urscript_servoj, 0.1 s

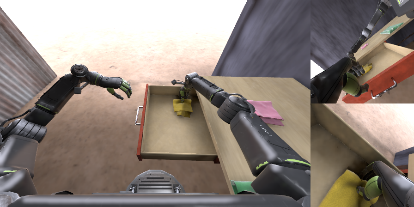R joints 70 17 -76 38 65 -64 23, 644 -202 694, -34 0 -94, 94 -2 -34, 23, tips 15 27 124, 21 65 126, 4 66 126, -13 66 123, -29 69 111. L joints 57 45 -46 79 122 -79 -69, 499 164 879, -1 -44 -90, 3 90 -44, 31, tips 15 -24 124, 21 -70 125, 4 -70 125, -12 -70 121, -28 -72 110. Torso joints 311. Base. Head 0 49. Camera 102 1 1277, 66 0 -75, 0 -100 0
servoj([1.2284, 0.3038, -1.3189, 0.6642, 1.1368, -1.1229, 0.3969]) # right
rq_move(193) # right
set_thumb([0.015, 0.027, 0.124]) # right
set_index([0.021, 0.065, 0.126]) # right
set_middle([0.004, 0.066, 0.126]) # right
set_ring([-0.013, 0.066, 0.123]) # right
set_little([-0.029, 0.069, 0.111]) # right
servoj([0.9942, 0.7869, -0.8025, 1.3849, 2.1242, -1.3712, -1.2043]) # left
rq_move(172) # left
set_thumb([0.015, -0.024, 0.124]) # left
set_index([0.021, -0.070, 0.125]) # left
set_middle([0.004, -0.070, 0.125]) # left
set_ring([-0.012, -0.070, 0.121]) # left
set_little([-0.028, -0.072, 0.110]) # left
set_torso([0.311])
set_base([0.000, 0.000, 0.0000])
set_head([-0.0002, 0.8497])

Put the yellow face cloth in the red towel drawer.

servoj([1.2279, 0.3045, -1.3191, 0.6654, 1.1364, -1.1228, 0.3980]) # right
rq_move(139) # right
set_thumb([0.016, 0.017, 0.125]) # right
set_index([0.021, 0.077, 0.125]) # right
set_middle([0.004, 0.076, 0.126]) # right
set_ring([-0.012, 0.075, 0.122]) # right
set_little([-0.027, 0.076, 0.110]) # right
rq_move(171) # left
set_thumb([0.015, -0.024, 0.125]) # left
set_index([0.020, -0.070, 0.126]) # left
set_ring([-0.012, -0.070, 0.122]) # left
set_little([-0.028, -0.073, 0.110]) # left
set_base([0.000, 0.000, -0.0005])
